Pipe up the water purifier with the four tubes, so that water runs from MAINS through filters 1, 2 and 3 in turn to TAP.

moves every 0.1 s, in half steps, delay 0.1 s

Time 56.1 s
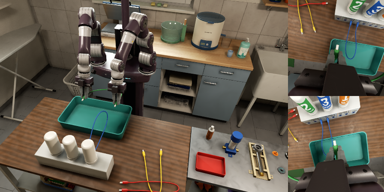C541 R410710484492595470404501526014e414613557 L458710471494597475403500526014e489611533

B500438501
B500442501
B500448500
B500455499
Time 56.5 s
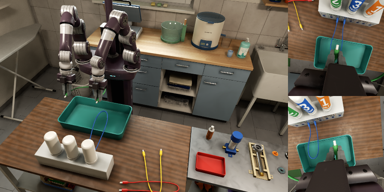C541 R387710490493595470403501526014e394613562 L435710477494597475403501526014e469611539

B499462500
B499471500
B500480500
B500490500
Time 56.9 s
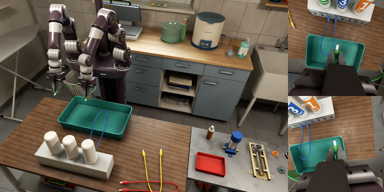C541 R372710495493595470404501526014e378613567 L420710482494597475403501526014e453611543

hold
hold
hold
hold
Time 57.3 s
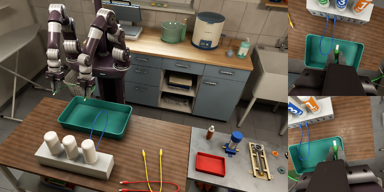C541 R372710495492595470403500526014e375613568 L420710482493597475403500526014e450611544

hold
R497520490 L493518492
R497546474 L491542477
R497576455 L487568461
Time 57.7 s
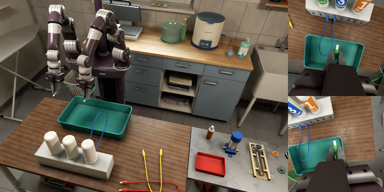C541 R371713493492595470404501526014e375614566 L419713481494597475403500526014e449612542

R496598442 L483586450
R494610439498498501500 L480596449
R493614440 L478596450498498501500
R494610441497498499500 L479594452
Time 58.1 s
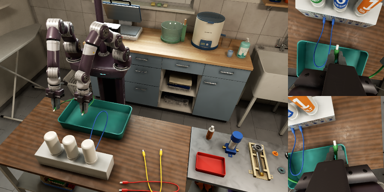C541 R369735480492595471403500526014e374627548 L415732470494597476403500525014e441623528

R496602445 L479596452
R495574452 L479596452
R494542462 L481596451
R495516480 L481592451
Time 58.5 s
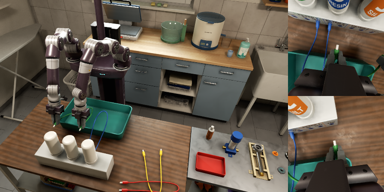C541 R368755468493595471403500525014e373646532 L410754458494597476403500525014e434642514

L482586453
L485574458
L487558461
L491544468
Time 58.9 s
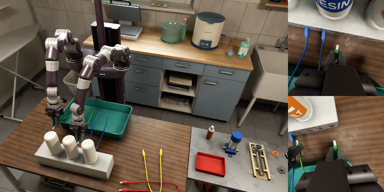C541 R367756467493595470403500525014e373649530 L405774447494597476403500525014e430667504

L494532473498498501500
L496518486
hold
hold
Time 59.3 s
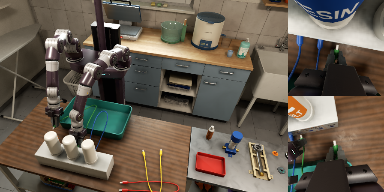C541 R367756466493595470403500525014e373649530 L404779443494597476403500524014e430674503

hold
hold
hold
R503498501
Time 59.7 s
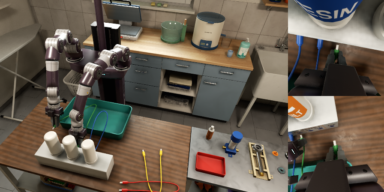C541 R367756467493595470403500525014e373649530 L404779443494597476403500524014e430674503

hold
hold
hold
R501498502 L501496495500502500500
L503496489
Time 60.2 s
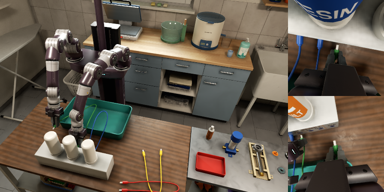C541 R368756466493595470403500525014e373649530 L404779443494597476403500524014e430674503

L502498487
L497498488
L495498484
L496498481
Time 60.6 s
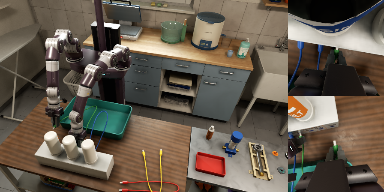C541 R368756466493595470403500525014e373649530 L404778440494597476403500525014e431677502

L496498477497502502500
L494498469494502501500
L492498466492500502500
R501500497 L490498459
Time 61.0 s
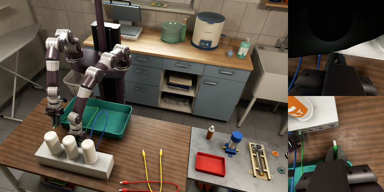C541 R368756467493595470403500525014e373649530 L404778438494597477403500526014e431682501

L491498461
L494498469
L496498481492500502500
L500496496494500501500
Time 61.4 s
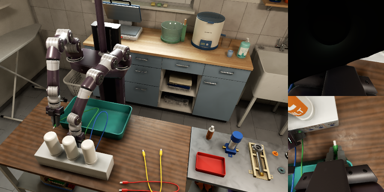C541 R368755467493595470403500525014e373649530 L403779436494597477403500525014e431684501

L501496506
L504496514
L505496516498502501500
hold
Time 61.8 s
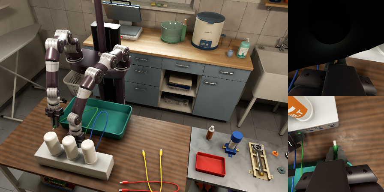C541 R368756466493595470403500525014e373649530 L403779436494597475403500525014e431679501

L505496516502500499500
hold
hold
R500512496 L505496516502500499516
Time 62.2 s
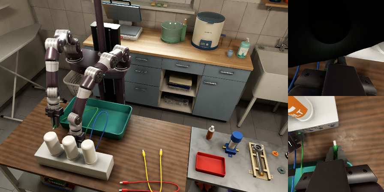C541 R368756466493595470403500525014e373648530 L403779436493597475403500525014e431679501

R496530486 L504492519
R494550473 L504470519
R492566463 L505452516
R493570460 L506426515497502502500
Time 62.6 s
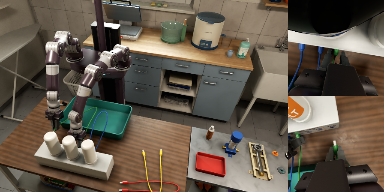C541 R367762463493595470403500525014e372656527 L404776439494597475403500525030e431676502

R492560463 L510402513492504502496
R494542473 L514382508483506503500
R496526481 L516368500476508507497
R498512492 L516364491474508508500
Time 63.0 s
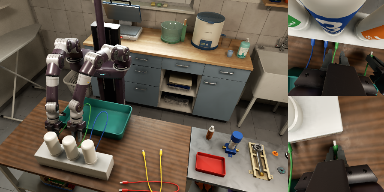C541 R365777454493595471403500525014e371673521 L406752441490593466404500529023e435648509

R499504498 L514368480474508508500
L505384458476508507500
L497408435481508507497
R500498500500498500500 L490442418489506504500
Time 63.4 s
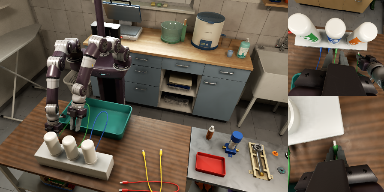C541 R365778453493595470403500525014e371675521 L408726434481585450406500535020e441636514

L484474412492504502500
L484492428
L488502447497500502500
L494512473
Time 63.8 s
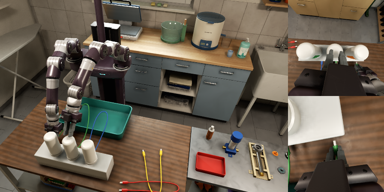C541 R365778453493595470403500524014e371674521 L404721416479582447407500538020e440647506

L500522496
L500526504
L499526503
L499526503
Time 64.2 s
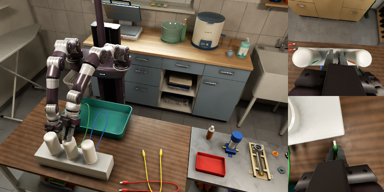C541 R365778453493595470403500524014e371674521 L404724414478581446407500538020e440650505

hold
hold
hold
hold
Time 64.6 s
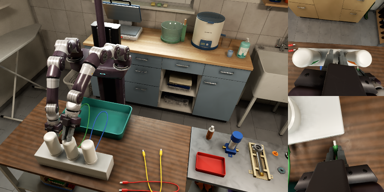C541 R365778453493595470403500524014e371675521 L404724414478581445407500538020e439650505

hold
R499500498
R498500497
hold
hold
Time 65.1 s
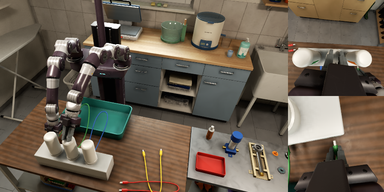C541 R365778453493595470403501524014e371675520 L404724414478581445407500538020e439650505

hold
R500500493
R502502487
R501502486
R498500485
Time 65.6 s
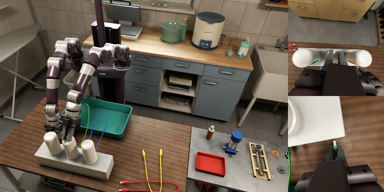C541 R365778452493595470403501524014e371677520 L404724414478581445407500538020e439650505

R496498481 L499528503
R494500478 L499530503
R493500476498500501500 L501532506
R493500472496500500500 L501534509
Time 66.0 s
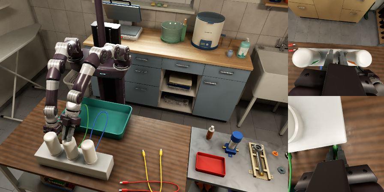C541 R364778448493595471403500524014e370680519 L404724414478580445407500538020e439651505

R493500467494500501500 L503534512
R490500462492500502500 L503536517
hold
hold
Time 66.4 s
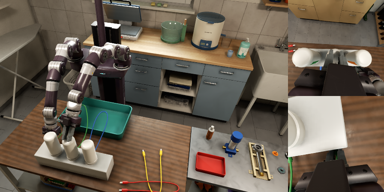C541 R364778446493595471403500524014e370684519 L404724415477579443407500538020e440650505

R495498480494502501500 L500536504
R498498492496502500500 L498536501
R501498502 L499534498
R503498510 L498534497
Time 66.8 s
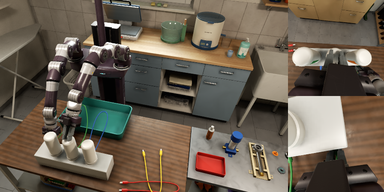C541 R364778446493595470403500524014e370683519 L404724415478580444407500538020e440650506

R504498511500500500500
hold
hold
R503498510502500499516
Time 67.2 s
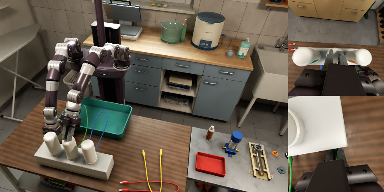C541 R364778446493595469403500524014e370681519 L404724415478581446407500538020e440650505

hold
hold
L498532497
R499494503 L498520497
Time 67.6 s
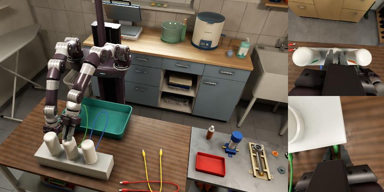C541 R365777448493595469403501525030e370680519 L404724415478581445407500538020e439650505

R502474511 L498498497
R509452523 L507480519
R519434540 L522466559
R530428556501496502500 L532482588498498501510
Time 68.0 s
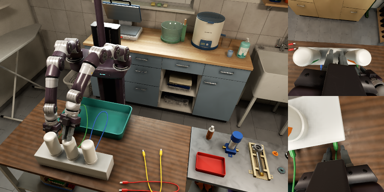C541 R365773450493595469403501525030e371672521 L404723416478582447407500538020e440647507

R541438564501494502500 L532522583497494499500
R547452561502494499503 L526552566497490499510
R543462551502496499500 L518562547498492501500
R538468545502496499500 L511558535498494501500
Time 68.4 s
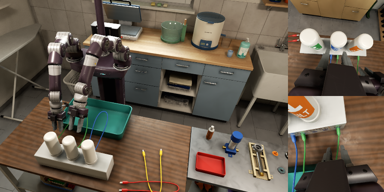C541 R373759463494595469402500521033e376654528 L411726432481580444406501534040e442636515

R536470546503496501500 L510552533497492502500
R536468551501496502500 L512550537496492500505
R546460559500494500500 L513550539497494499500
R552454567502492499500 L510548533500494500500
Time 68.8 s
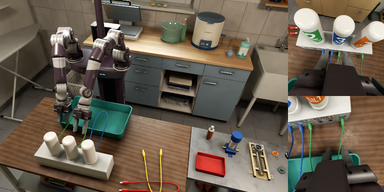C541 R381752472494595469402500518033e380644535 L414738438482579441404500529045e444647522

R546460556 L507532519
R531474538502496499500
R516488521
hold
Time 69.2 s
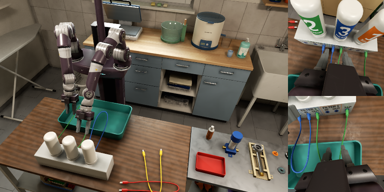C541 R391743484496595469401500514033e385634544 L415744443484579440403500526045e445654526

L500500504
R499498503
hold
hold
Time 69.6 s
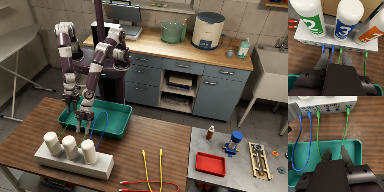C541 R391743484496595469401500514033e385634544 L415745443484579440403500526045e445654526

hold
R502500503
hold
R500498504
hold
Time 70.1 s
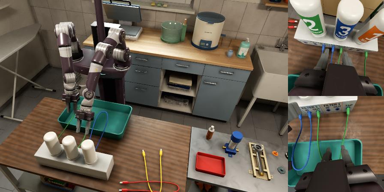C541 R392743484496595469401500514033e385634545 L415745443484579440403500526045e445654526

hold
hold
B500502500
B500506500
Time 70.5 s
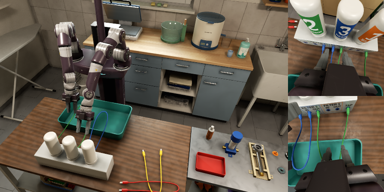C541 R392743485496595469401500514033e385634545 L415745443484579440403500526045e445654526

B500513500
B500520500
B500528500
B500534500
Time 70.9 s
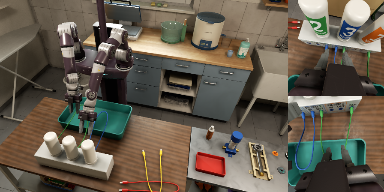C541 R398743483496595469401501514033e390634543 L421744441484579440403500526045e451654524

B500540500
B500546500
B500552500
B500556500
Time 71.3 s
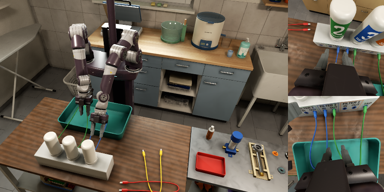C541 R416743478496595469401501514033e407634539 L439745436484579440403500526045e467654520

B500560500
B500564500
B500566500
B500568500
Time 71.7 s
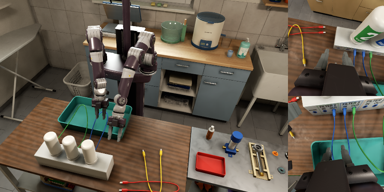C541 R446743470496595469401500514033e440634530 L470745428484579440403500526045e500654511

B500570500
B500570500
B500570500
B500569500
